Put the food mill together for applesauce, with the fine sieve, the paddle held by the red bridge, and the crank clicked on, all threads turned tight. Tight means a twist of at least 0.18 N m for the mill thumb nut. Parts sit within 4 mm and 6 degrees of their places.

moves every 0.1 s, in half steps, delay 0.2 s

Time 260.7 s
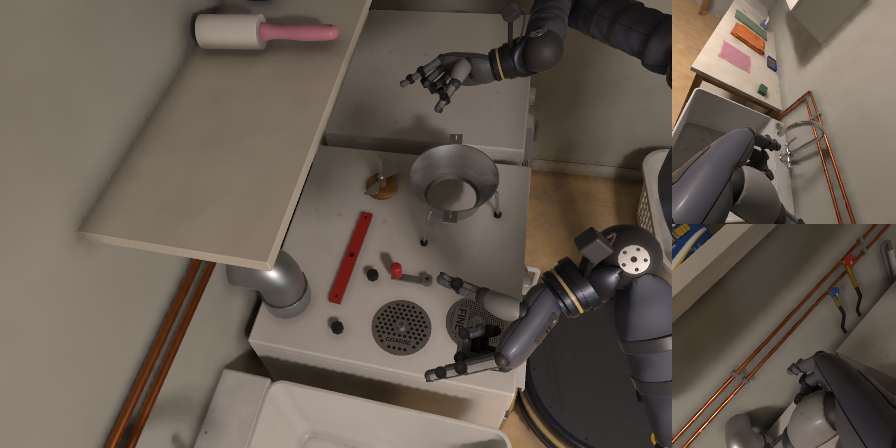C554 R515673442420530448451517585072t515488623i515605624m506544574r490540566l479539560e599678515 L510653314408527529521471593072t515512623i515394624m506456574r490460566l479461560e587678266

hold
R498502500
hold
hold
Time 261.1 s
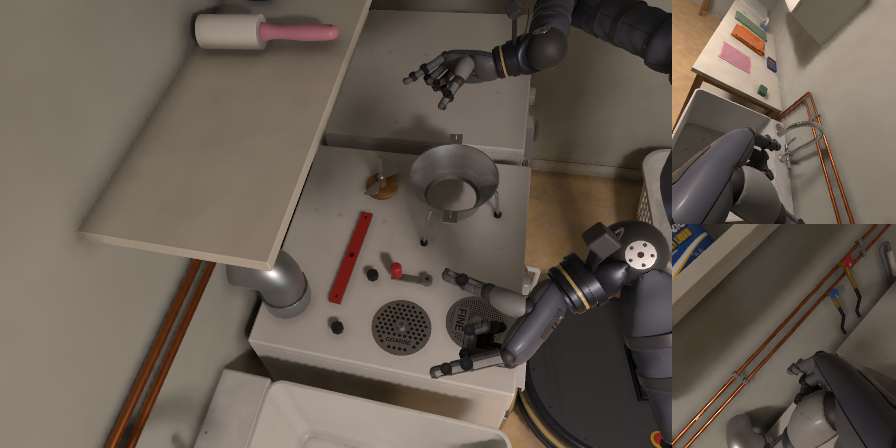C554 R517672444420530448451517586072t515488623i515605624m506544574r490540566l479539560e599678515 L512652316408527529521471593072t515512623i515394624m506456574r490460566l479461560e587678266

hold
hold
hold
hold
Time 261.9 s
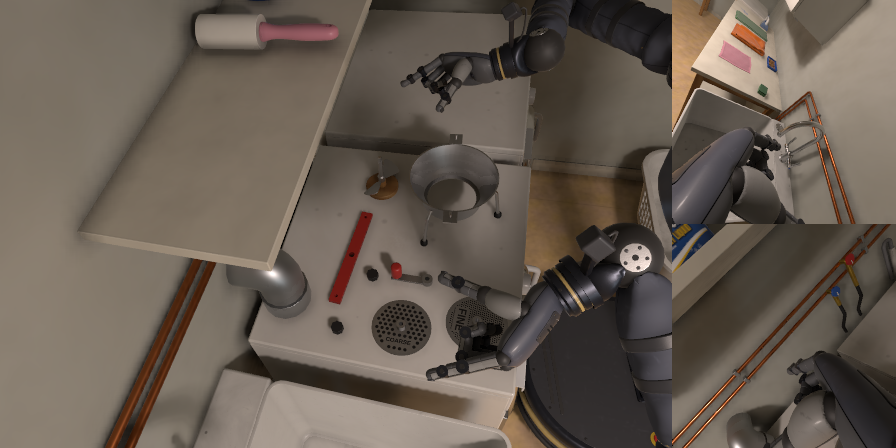C554 R516673443420530447450518585072t515488623i515605624m506544574r490540566l479539560e599678515 L511653315408527529521471593072t515512623i515394624m506456574r490460566l479461560e586678266

R506530444470482486500e492504494
R511538430462478480500e488512488
R517542416454476474500e484516486
R527542406446476470500e484516486
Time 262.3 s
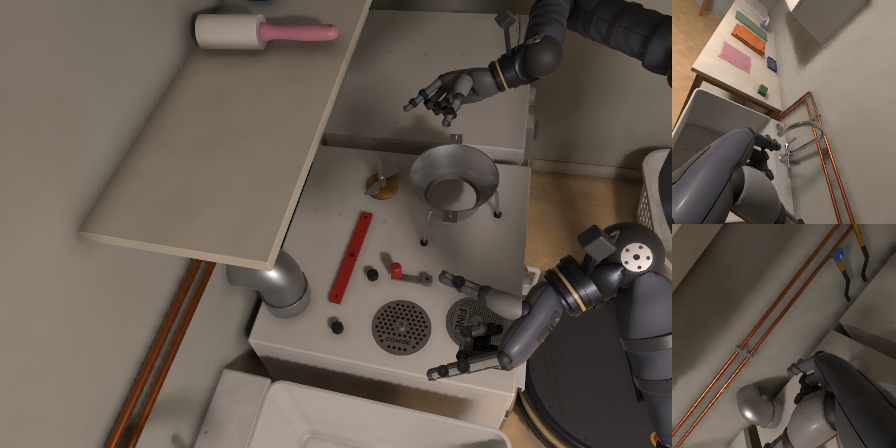C554 R518679432429525434444538574072t515488623i515606624m506544574r490540566l479539560e597680514 L511653315408527529521471593072t515512623i515394624m506456574r490460566l479461560e586678266

R537540398438476462500e482522482
R547536392430476453500e482522482
R555528388424478445500e482522484
R563516390418480433500e480526476
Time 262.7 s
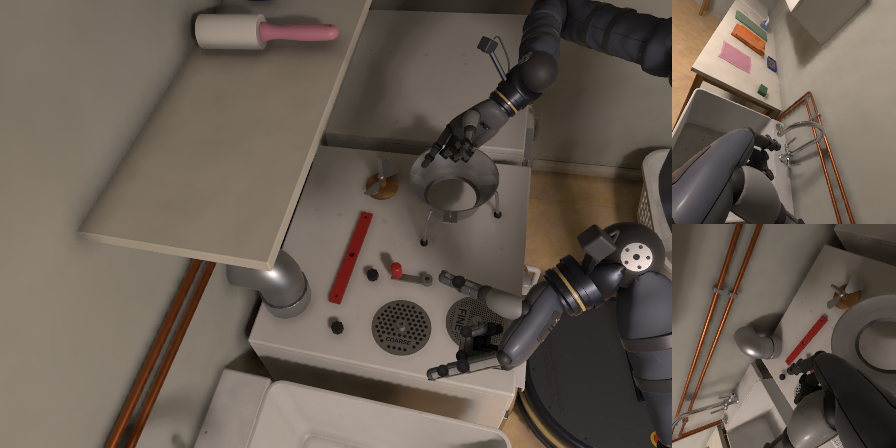C554 R525687410447509416449577540072t515488623i515606624m506544574r490540566l479539560e593684511 L511652315408527529521471593072t515512623i515394624m506456574r490460566l479461560e587677266

R567502394415482423500e482530478
R567490402413484415500e482534474
R561478412411488405500e482536472
R551468424411490395500e484538472
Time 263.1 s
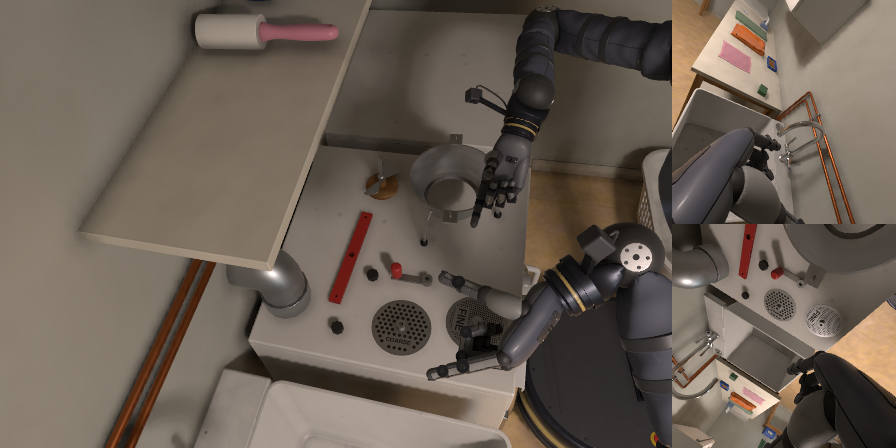C554 R539688387455479413496598479072t515488623i515606624m506544574r490540566l479539560e589690506 L511652315408527529521471593072t515512623i515394624m506456574r490460566l479461560e586678266

R538462438413492389500e486540468
R522460452415492383500e486538464
R504464464417494377500
R486474474419496375500
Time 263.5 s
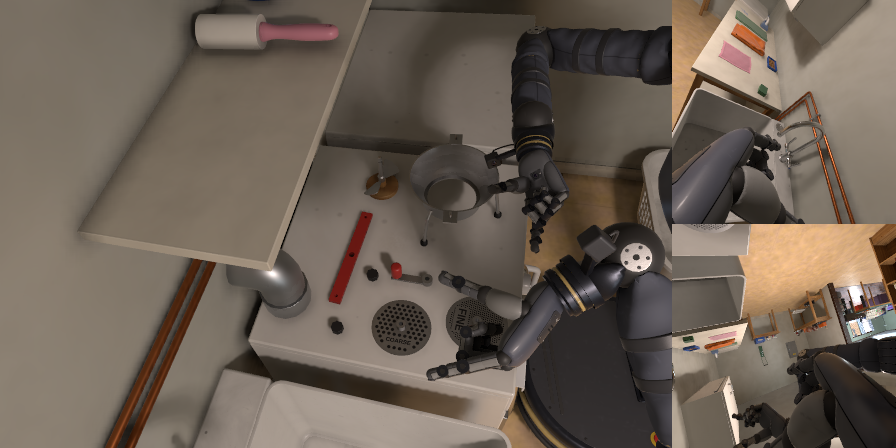C554 R548681373438469428559541431072t515488623i515606624m506544574r490540566l479539560e585698499 L511652315408527529521471593072t515512623i515394624m506456574r490460566l479461560e586678266

R472488482421498375500e494554458
R460506490425500375500e496546460
R452524496427502377500e498542460
R450546498431506381500e502544462
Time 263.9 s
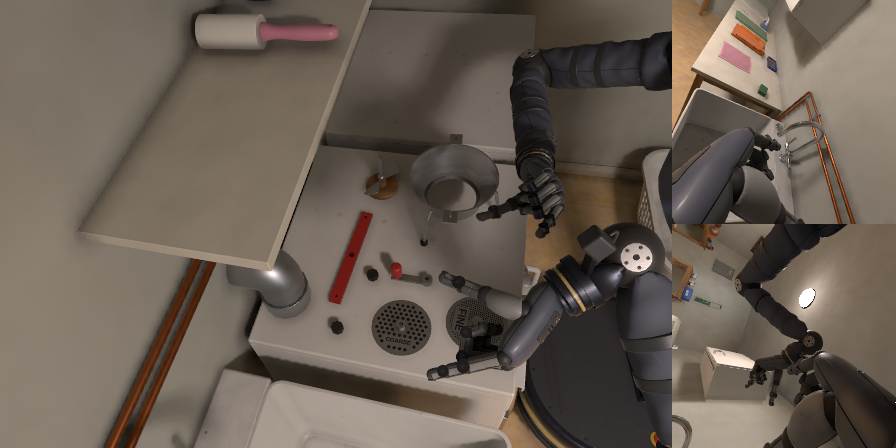C554 R543678368422498438551441438072t515488623i515606624m506544574r490540566l479539560e583706491 L511652315408527529521471593072t515512623i515394624m506456574r490460566l479461560e586678266

R454564500437512386500e502540460
R462580500443516392500e502538462
R472592500447518400500e504534464
R482598500453522406500e506532466
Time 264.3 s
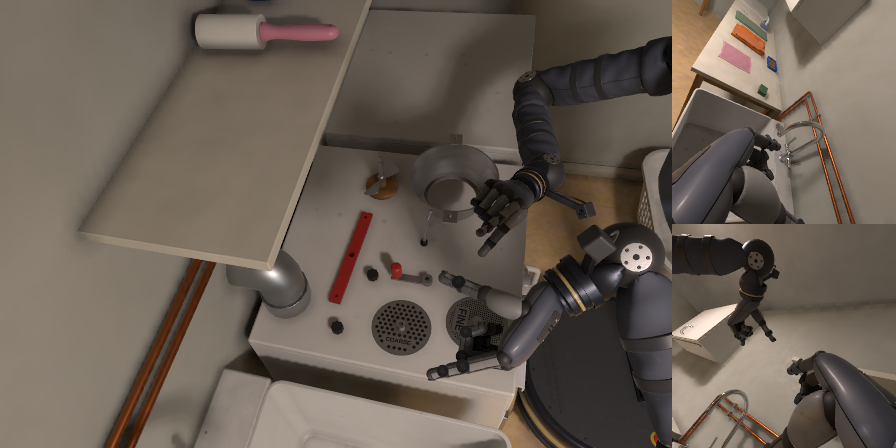C554 R533690367433533433474406479072t515488623i515606624m506544574r490540566l479539560e583715483 L511652315408527529521471593072t515512623i515394624m506456574r490460566l479461560e586678266

R492598500461524414500e506528466
R504596500469524422500e506524470
R514590500475522432500e506522474
R520580500480522440500e504518476
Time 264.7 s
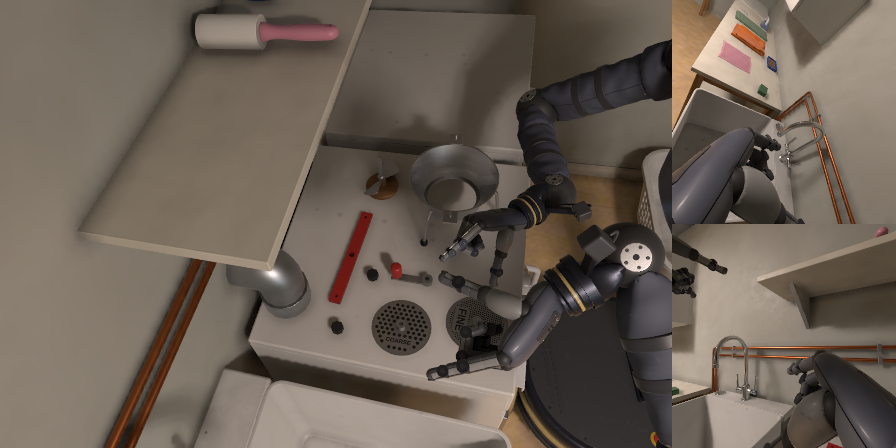C554 R531712367451550428419443515072t515488623i515606624m506544574r490540566l479539560e585722476 L511652315408527529521471593072t515512623i515394624m506456574r490460566l479461560e586678266

R522572502486520450500e504516478
R522558502490518458500e502512482
R520546502494514468500e502510484
R516532500496510476500e502506488
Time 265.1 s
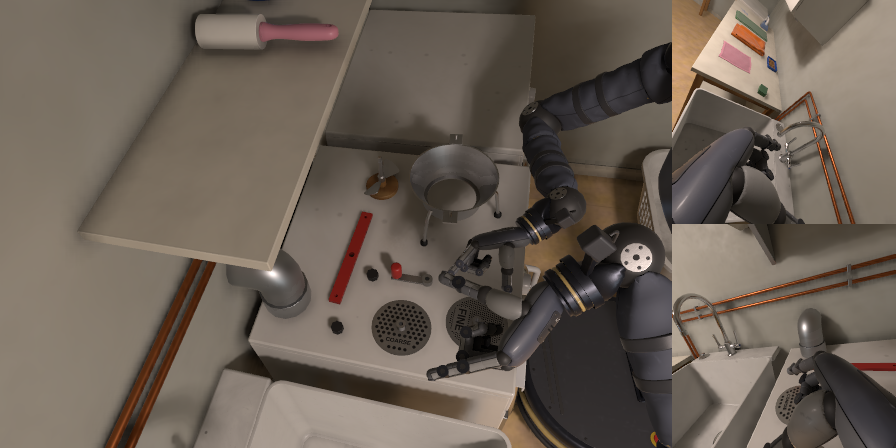C554 R535729367463558427407484534072t515488623i515606624m506544574r490540566l479539560e586726471 L511652315408527529521471593072t515512623i515394624m506456574r490460566l479461560e586678266

R510520500498506486500e502502492
R504508502500504494500e500500496
hold
hold
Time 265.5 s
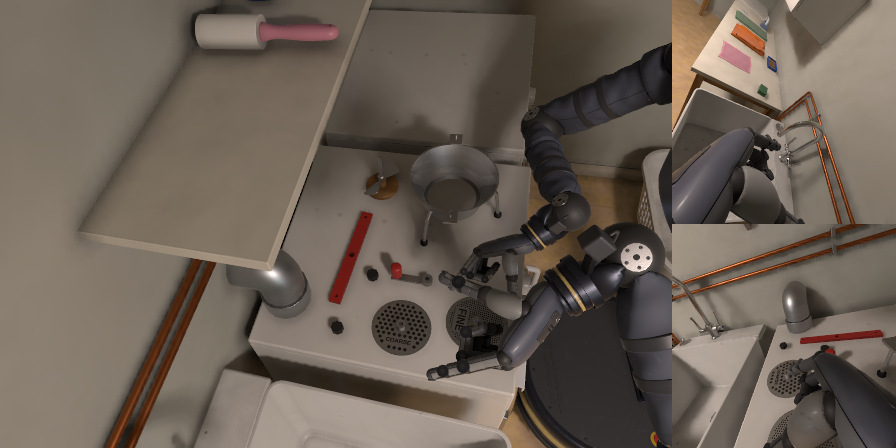C554 R538735367467561428409500541072t515488623i515606624m506544574r490540566l479539560e587728469 L511652315408527529521471593072t515512623i515394624m506456574r490460566l479461560e587678266

hold
hold
R500504500506492500500t500505501i500496501
R498512500514482500500t500512501i500489501
R494520502522470500500t500512501i500488501
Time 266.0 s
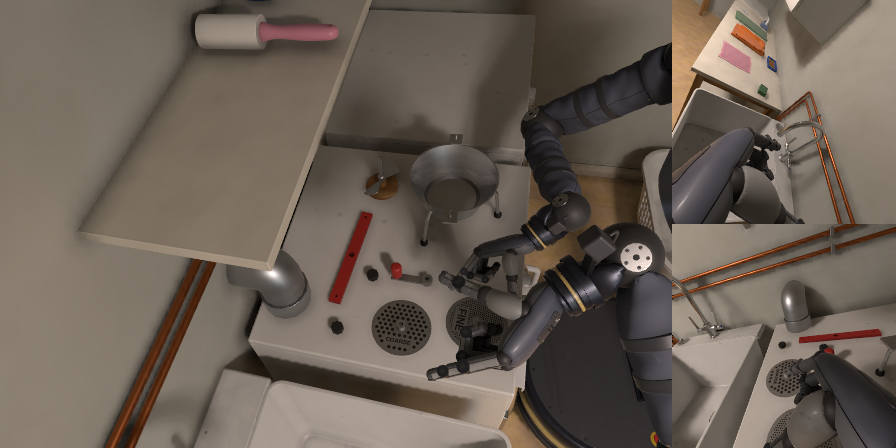C554 R539735367468562428409500541072t515488623i515605624m506544574r490540566l479539560e587728468 L511652315408527529521471593072t515512623i515394624m506456574r490460566l479461560e587678266

R494524502528462500500t500513500i500487500
R494526502532458500500t500512500i500487500e466446526
R496528500534456500500t500513500i500487500e462440520
R494530500536456500500t500513500i500487500
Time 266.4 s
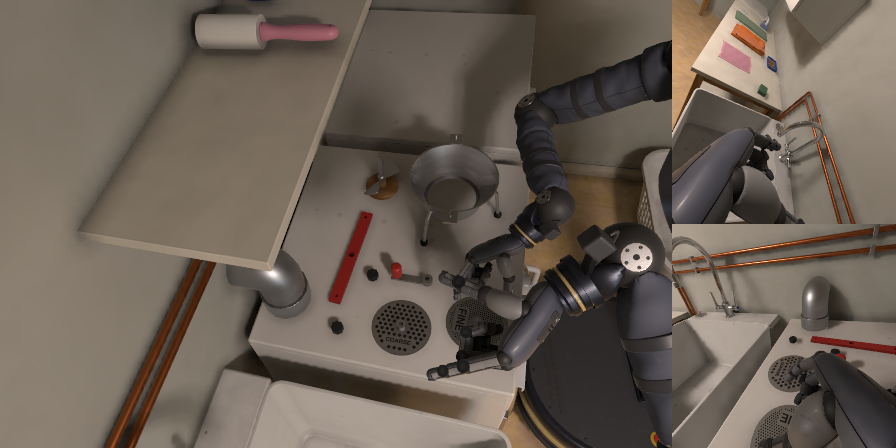C554 R538740368484574435402494518048t515503624i516590625m506544574r490540566l479539560e583722473 L511652315408527529521471593072t515512623i515394624m506456574r490460566l479461560e587678266

R496530498534456500500t500511500i500488500
R496526496532458500500t500510500i500490500
R498524498530462500500t500508500i500496500
R498522498526466500500t500502500i499497500
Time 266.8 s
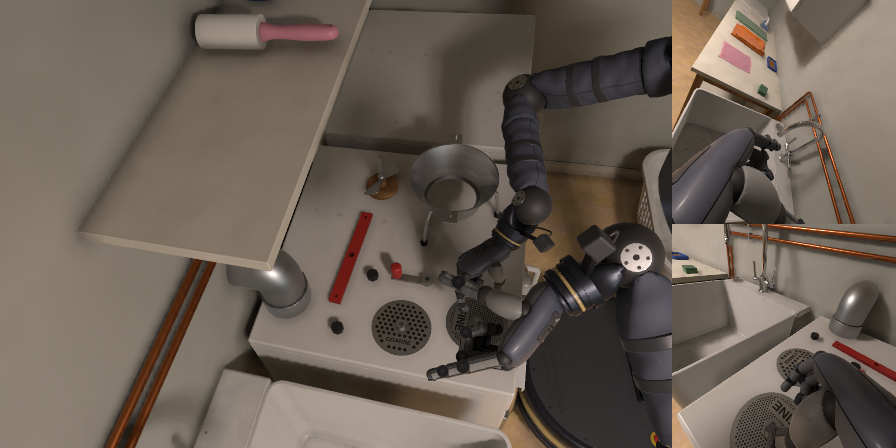C554 R538748368502589454402493483025t515518624i516573625m506544574r490540566l479539560e575710475 L511652315408527529521471593072t515512623i515394624m506456574r490460566l479461560e586678266

R500518496522472500500i499500500
R500512496516480500500t500503499i500495499r500500499l500500499e482470484
R500510498512486500500t500502500i500499500
R500506500506492500500t500504499i500496499
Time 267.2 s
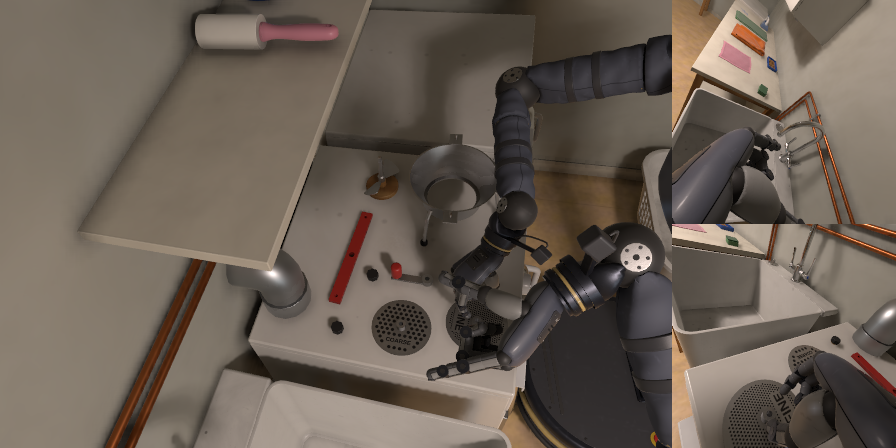C554 R538752368510596472408498460020t515522624i515570625m506543574r490540566l479539560e570702472 L511652315408527529521471593072t515512623i515394624m506456574r490460566l479461560e586678266

Rt501507499i501493499m500500497r500500498l501500498
Rt500501500i500499500m500500501r500500501l501500500
Rt500504500i500497500m500500499r500500499l500500499
R500502500t499496501i499505501m500500502r500500501l500500501
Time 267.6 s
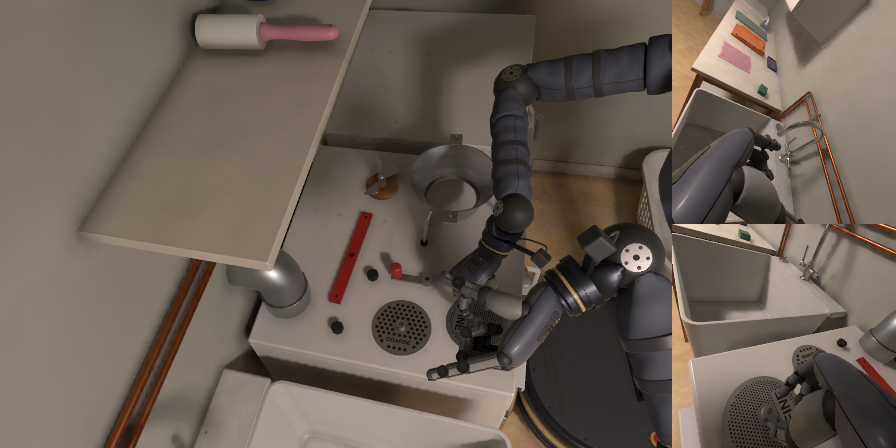C554 R538753368511597477410500456011t516528623i516565624m506543572r490540565l479539558e568699470 L511652315408527529521471593072t515512623i515394624m506456574r490460566l479461560e587678266

R502514496l500500501
R502528494
R502532496
R502530496t500505500i500496500
R502526496i500495500
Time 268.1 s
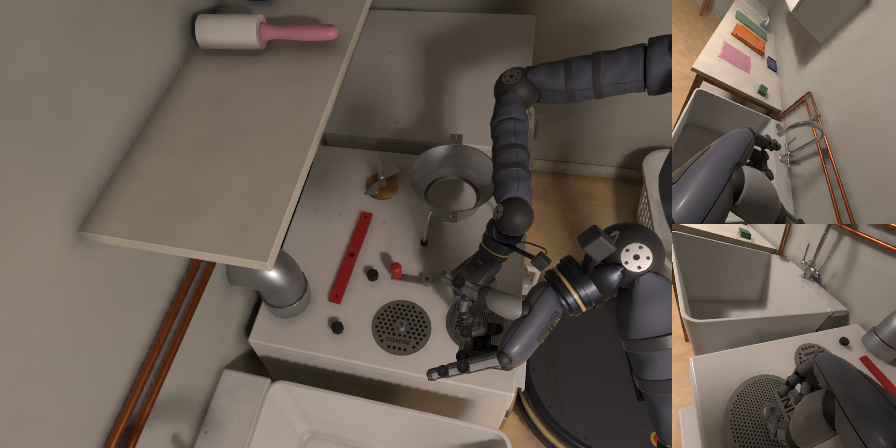C554 R538756367511597477410500456016t515525624i515569625m506543574r490540566l479539559e569701469 L511652315408527529521471593072t515512623i515394624m506456574r490460566l479461560e587678266

R502522498t500505500i500495500
R502514498t500504500i500495500
Rt500504500i500495500
Rt500504500i500494500
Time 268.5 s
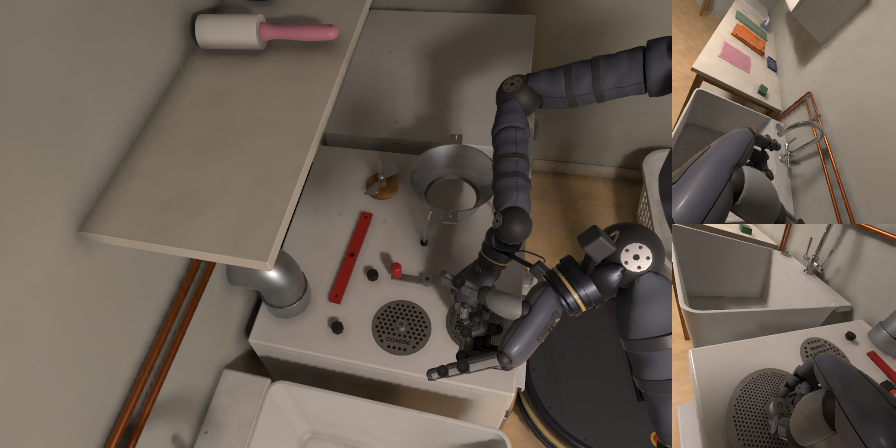C554 R538762367512597477410500456009t515530624i515565625m506543574r490540566l479539559e570704468 L511652315408527529521471593072t515512623i515394624m506456574r490460566l479461560e587678266

Rt500503499i500496499
Rt500507497i501493497m500500498r500500498l500500498
Rt501510496i502490496m500500497r500500497l501500497
Rt501511497m500500497
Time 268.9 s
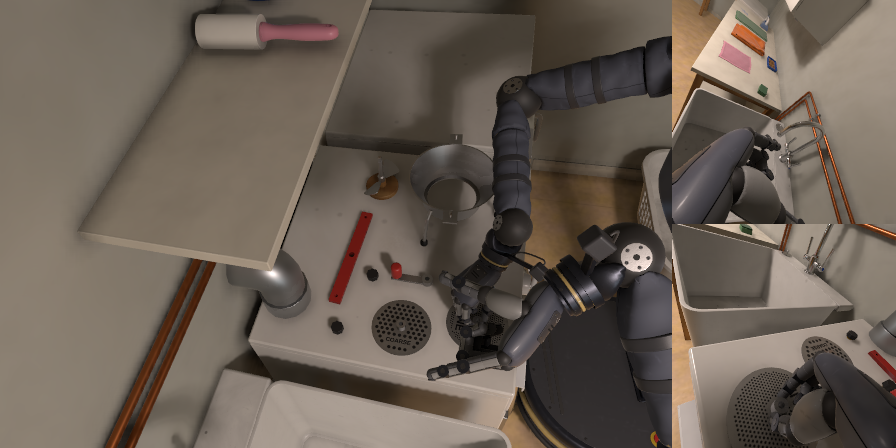C554 R538763367511597476410500456007t515531625i515562626m506543574r490540566l479539559e570705468 L511652315408527529521471593072t515512623i515394624m506456574r490460566l479461560e587678266

R500496500m500500497r500500497l501501497
R500494500t501507499i501494499m500500497r500500497
R500488500t501505499i500496499m500500497l500500498
R500474500m500500497r500501498l500501498
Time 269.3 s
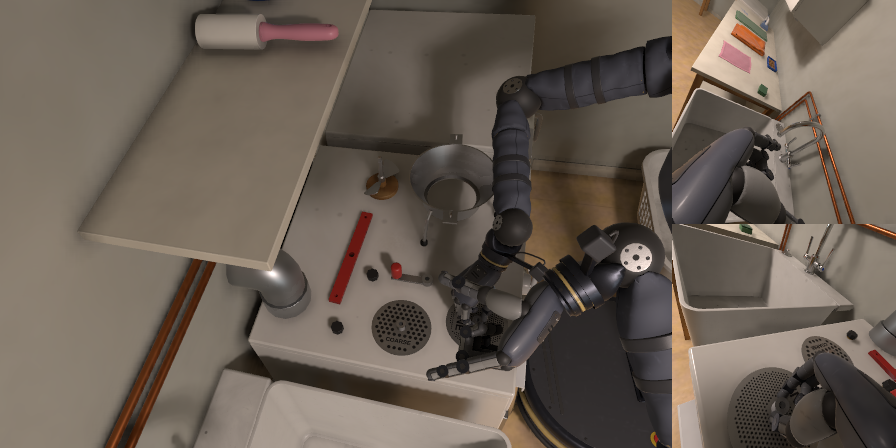C554 R538763367511597476410500456005t515532624i516561625m506544571r490540562l479540556e570705468 L511652315408527529521471593072t515512623i515394624m506456574r490460566l479461560e587678266

R500458500m500500497e488472504
R500448502502500500500
R500448502t501506498i501493498r500501499
R500456500t500507498i501492498m500501499
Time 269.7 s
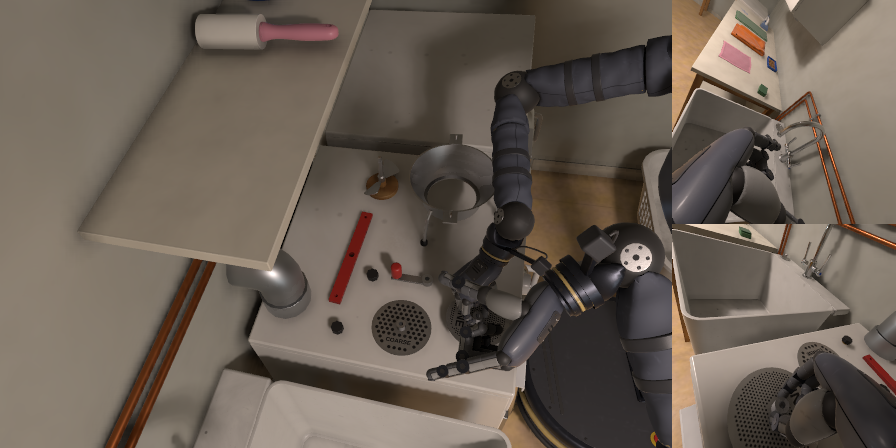C554 R538756367511597477410500456006t515532624i515562625m506544567r490541560l479541553e569702469 L511653315408527529521471593072t515512623i515394624m506456574r490460566l479461560e586678266

R502468500t500508498i501491498m500501498r500501498l500500499
R500482500t501510497i502490497m500501498l500500498
Ri502489497m500500498r499501498
Rt502511497r499501498l500501499
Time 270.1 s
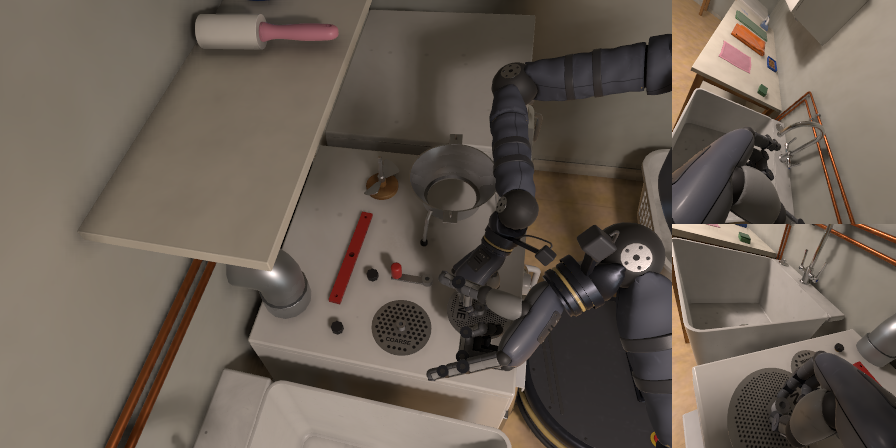C554 R538748367511597477410500456006t515532624i515561626m506545565r490542558l479541553e567696469 L511652315408527529521471593072t515512623i515394624m506456574r490460566l479461560e586678266

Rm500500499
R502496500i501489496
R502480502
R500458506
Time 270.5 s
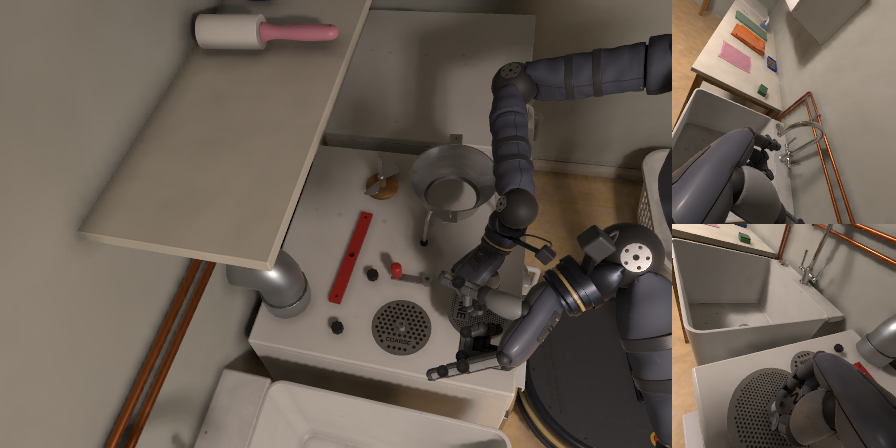C554 R538748367511597477410500456006t515532624i516561626m506545563r490543556l478542551e567696469 L511652315408527529521471593072t515512623i515394624m506456574r490460566l479461560e586678266

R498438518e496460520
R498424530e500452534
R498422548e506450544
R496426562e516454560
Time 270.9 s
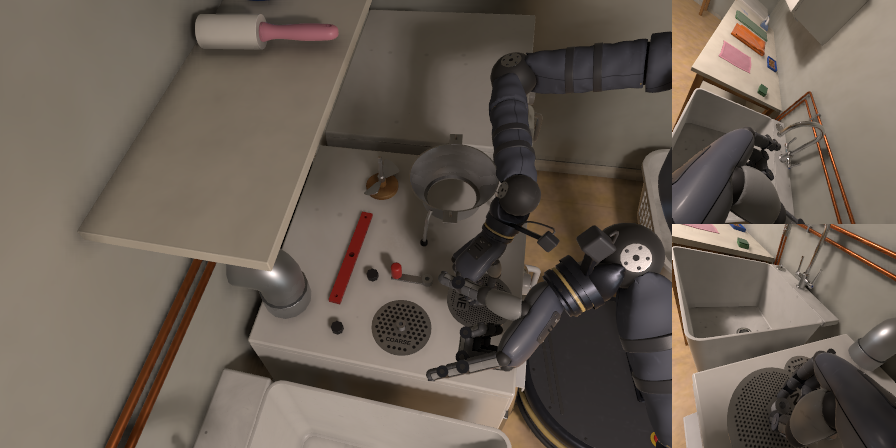C554 R538738369511597477410500456006t515532624i515561625m506545563r490543556l478542551e566692471 L511652315408527529521471593072t515512623i515394624m506456574r490460566l479461560e586678266

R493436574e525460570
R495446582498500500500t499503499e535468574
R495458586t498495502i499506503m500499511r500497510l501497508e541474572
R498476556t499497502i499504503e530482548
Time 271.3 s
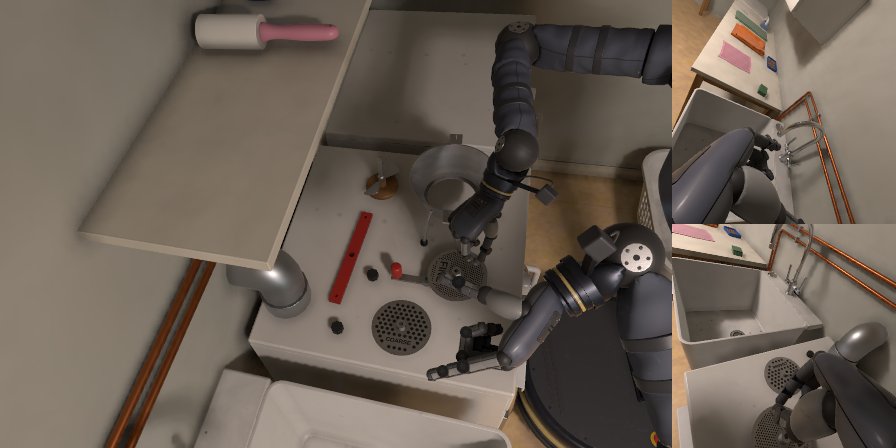C554 R537723383511597477410500456000t517540622i517553623m506545563r490543556l478542551e569682483 L511652315408527529521471593072t515512623i515394624m506456574r490460566l479461560e587678266

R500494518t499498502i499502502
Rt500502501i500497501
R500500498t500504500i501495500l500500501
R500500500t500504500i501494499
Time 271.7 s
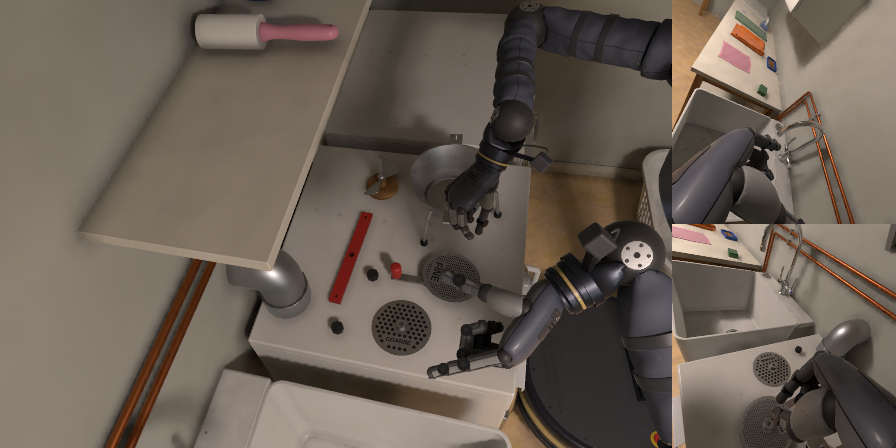C554 R537718393511596476410499456000t515537624i516557625m506544574r490540566l479539559e575678493 L511652316408527529521471593072t515512623i515394624m506456574r490460566l479461560e587677266

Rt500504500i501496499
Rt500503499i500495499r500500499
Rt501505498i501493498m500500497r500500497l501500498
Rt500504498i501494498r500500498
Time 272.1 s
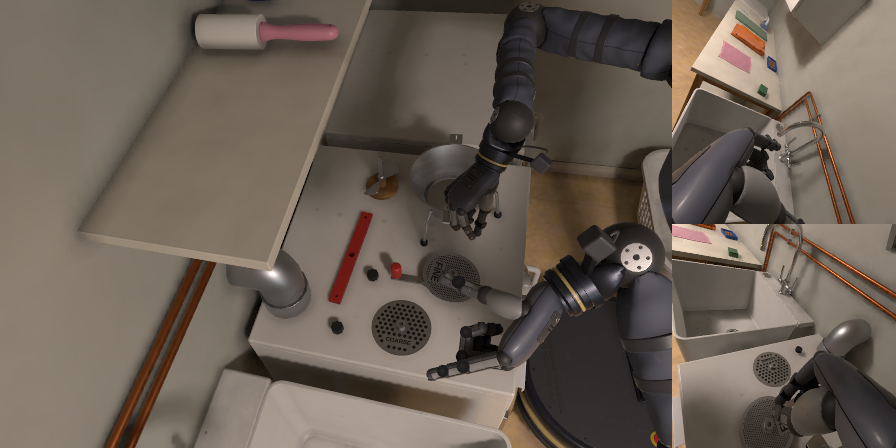C554 R537718393511596476410499456000t515540625i517553626m506544574r490540566l478539560e575678493 L511652315408527529521471593072t515512623i515394624m506456574r490460566l479461560e587678266

R492508498504500504500t500501499i500498499
R484520498510502510500t500494500i499508500m500500501r500500501l500500501
R480546496520502516500t500486500i498516500m500500503r500500502
R482572496528502522500t500485500i498517500
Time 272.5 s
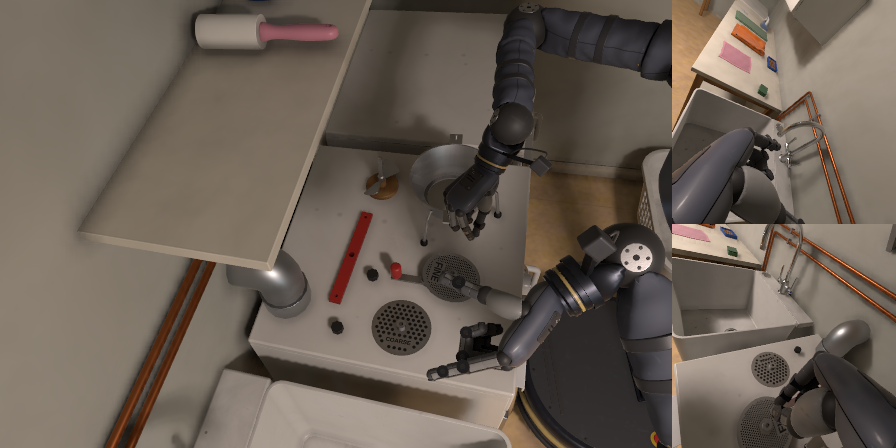C554 R535720393509597478410498456000t515540624i517552625m506544571r490540564l479539558e575678493 L511652315408527529521471593072t515512623i515394624m506456574r490460566l479461560e587678266

R488588496532504524500l500500501
R492590498532504526500i500505500e480536454
R496582498528504524500e482530456
R498568500524502520500
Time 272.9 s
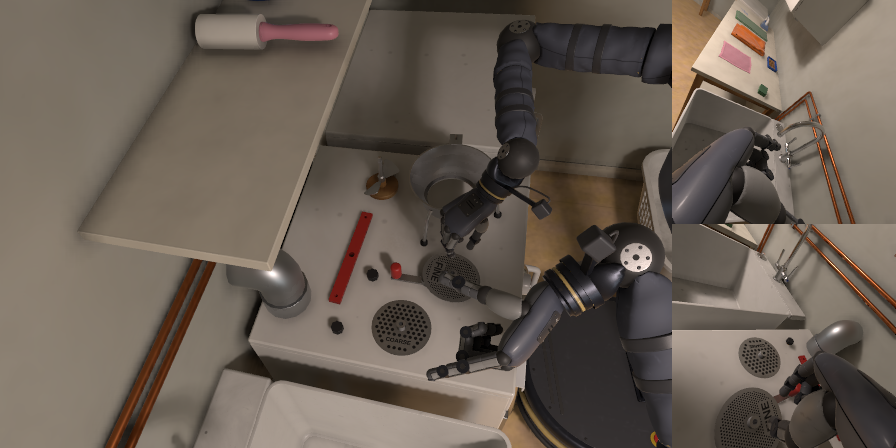C554 R531736392493600498410493457016t515525624i515569625m507544574r490540566l479539559e571683485 L511652315408527529521471593072t515512623i515394624m506456574r490460566l479461560e587678266

R498554500520502516500
R498542500514502512500
R500526500508502508500
hold
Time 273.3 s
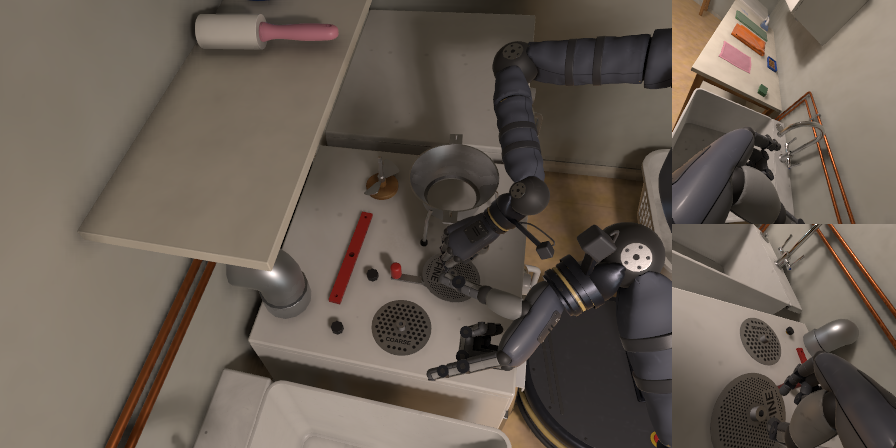C554 R530749393479597515410487457018t515524624i515569625m507544574r490540566l478539560e568689477 L511652315408527529521471593072t515512623i515394624m506456574r490460566l479461560e587677266

hold
R500512502500498500500
R498526504
R498532506
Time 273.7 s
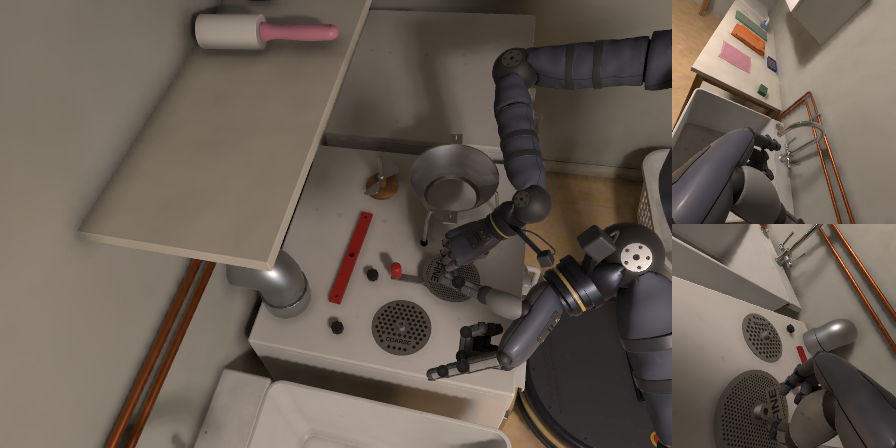C554 R530752393477596517411486457018t515524624i515569625m507544574r490540566l478539560e568691475 L511652315408527529521471593072t515512623i515394624m506456574r490460566l479461560e587677266

R498530506500498500500t500504500i500496500
R498526504i500495500
R498520502t500504500i500495500e500504496
R498512500t500503500i500495500
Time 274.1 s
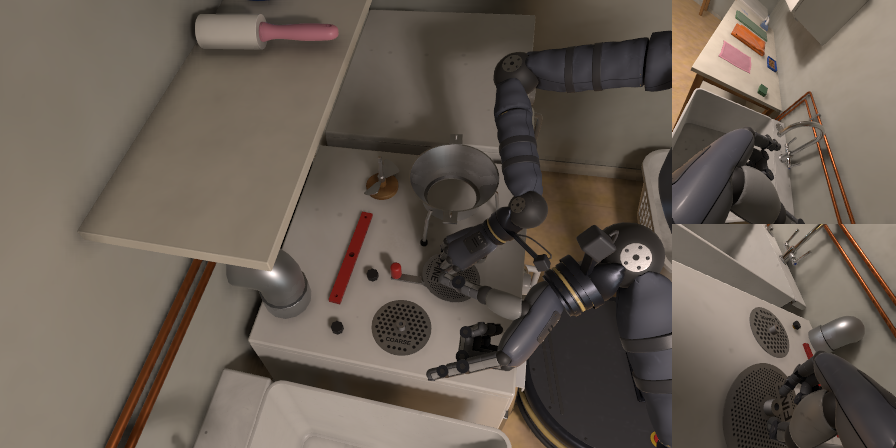C554 R529758394477596517411486456015t515526624i515568625m507544574r490540566l478539560e569695475 L511652315408527529521471593072t515512623i515394624m506456574r490460566l479461560e587678266

R500504500t500503500i500495500
Rt500503500i501495500
Rt500503501i500499500
Rt500503499i501495498
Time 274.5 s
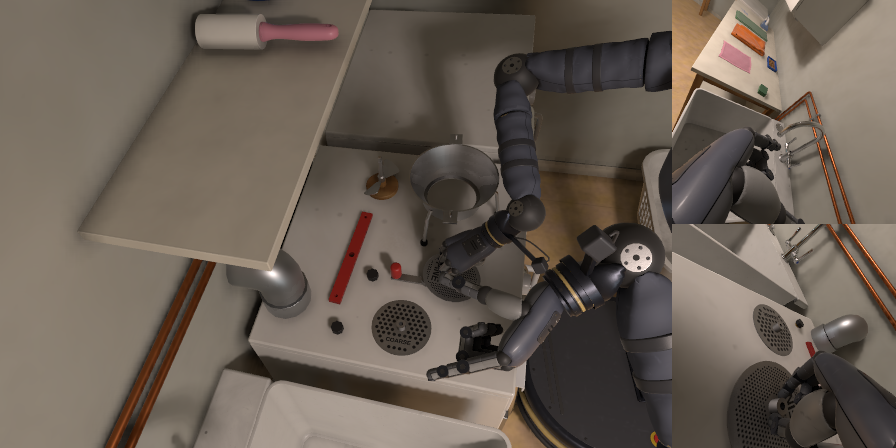C554 R529761394476596517411486456009t515529624i515562626m507544574r490540566l478539560e569695475 L511652315408527529521471593072t515512623i515394624m506456574r490460566l479461560e587677266

R500500500500502500500t501509497i502489496m500500497r500501498l501501498
Rt502515495i503483494r500500497
R500498500t501516495m500500497l501500497
R500494500500498500500i502484495m500500497r500500497l500500497
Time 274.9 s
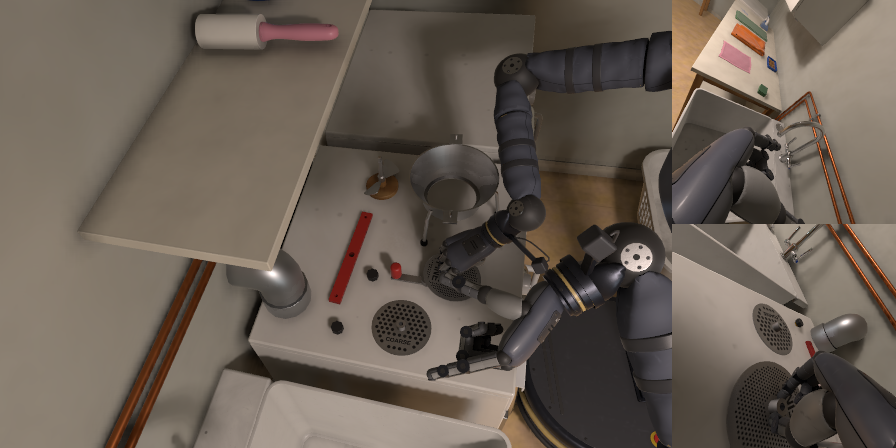C554 R529761394477596517411486457007t515530624i516560625m507544573r490540565l479539559e569696475 L511652315408527529521471593072t515512623i515394624m506456574r490460566l479461560e587678266

R500488498t501511497i501490497m500500497r500500497
R500474492t502507498i500495498m500500497r500500497l500500498
R500458484m500500497r500501497l501501498
R498448478i500494498m500500497l501501498
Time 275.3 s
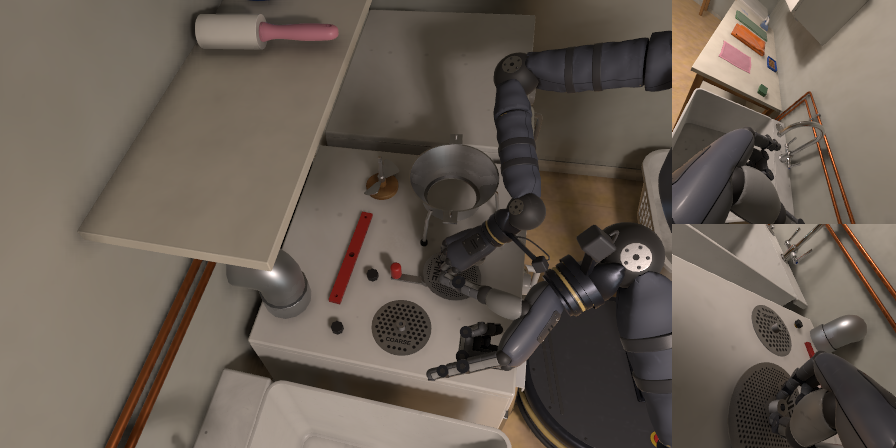C554 R529759394477596517411486456006t515530624i516559625m507544569r490540561l479540555e569695475 L511652315408527529521471593072t515512623i515394624m506456574r490460566l479461560e587678266

R496448474t501508498i501491498m500500497r500501497l500501498
R498456476t500510497i501489497m500500497l500500498e486474482
R500468484t500512497i502488496r500501498l500501498e490480486
R500482492t500513496i502486495m500501498e494486492
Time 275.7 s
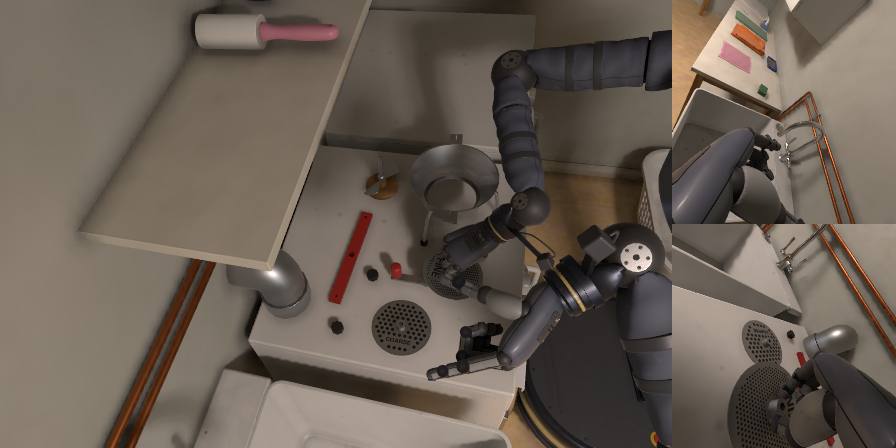C554 R529749389476596517411486456007t516530624i516560625m507544565r490541558l479541553e567691472 L511652315408527529521471593072t515512623i515394624m506456574r490460566l479461560e587677266

Rt501515496i503485495r500501499l500501499e498496496
Rt502516495i503485494r500501499
Rt502517495i503484494
R498498502r500501499
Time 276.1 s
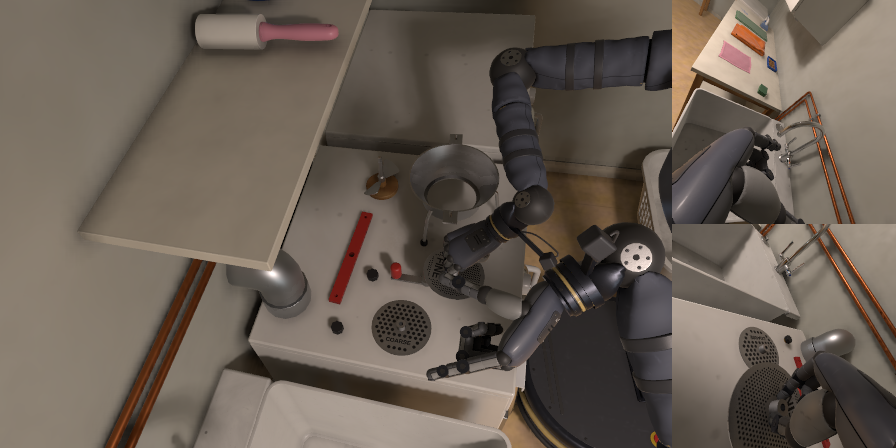C554 R529746388476596517411486456006t515531624i516559625m507545563r490542557l478542551e565688470 L511652315408527529521471593072t515512623i515394624m506456574r490460566l479461560e587677266

R486486508
R470474516500500498500
R452466526
R436464536500500498500
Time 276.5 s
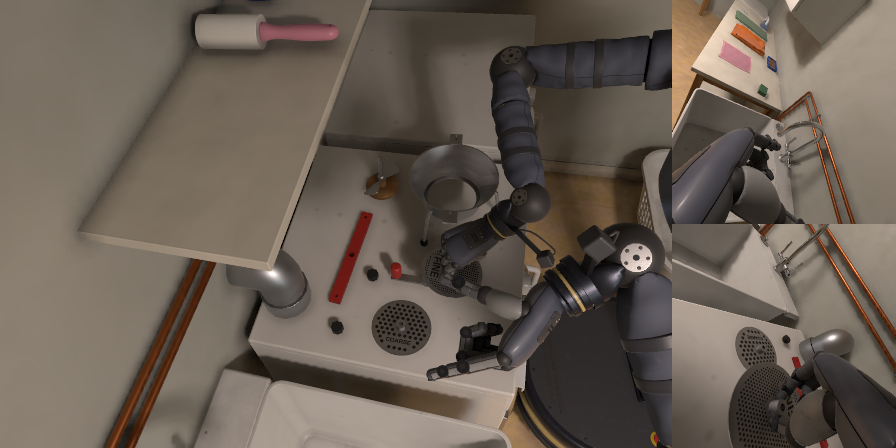C554 R526744389477596517411486456006t516531624i517559625m507545563r490543556l478542551e565687471 L511652315408527529521471593072t515512623i515394624m506456574r490460566l479461560e587678266

R426460543500498496500e506466528
R424458547e506462526
R424454551500498498500e506466522
R428456555e508466524
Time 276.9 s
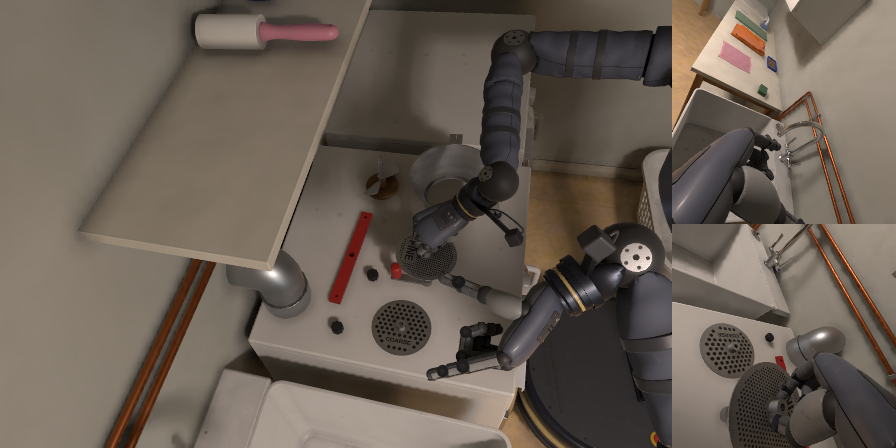C554 R512736397479596518411489455006t516531624i517559625m507545563r490543556l478542551e566681476 L511652315408527529521471593072t515512623i515394624m506456574r490460566l479461560e587677266

R436454560500500498500e510472524
R447450568500500496500e514472530
R469448574e520470542
R495448578500498498500e530472552 Le500500500
